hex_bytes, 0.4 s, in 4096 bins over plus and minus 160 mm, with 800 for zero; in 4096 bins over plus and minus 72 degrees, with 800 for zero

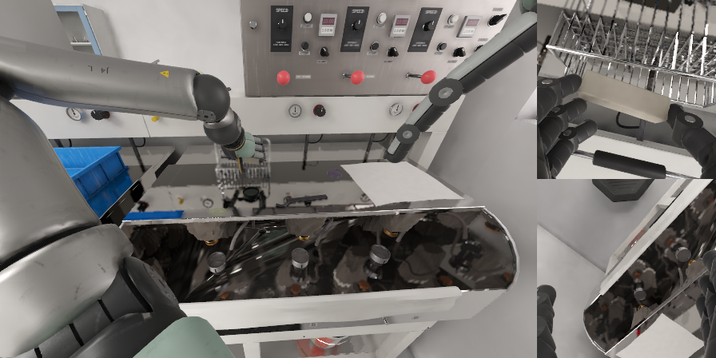R 186 64 125, 0 100 0, -75 0 67, 126, tips 0 -75 145, 23 74 147, 0 74 147, -23 74 147. L -74 267 569, 9 64 76, -99 15 -1, 69, tips 0 43 145, 23 -46 147, 0 -44 147, -23 -34 146. Camera 349, 0 54 84, 100 0 0

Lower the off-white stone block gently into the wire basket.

7FB7FE80180080080000080080080080080080080080080080080080080C83B96C7ED7D07C990B800800800800800800800800800800800800
